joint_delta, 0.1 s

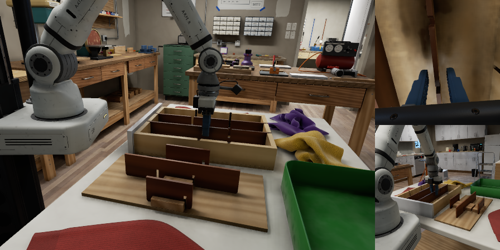R joints 7 33 115 1 32 7, 537 -49 55, 1 0 -100, -26 -97 0, 27. Torso joints 480. Camera 411 -771 345, 8 93 -35, 100 -8 3

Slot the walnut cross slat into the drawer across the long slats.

R505461496499543496500
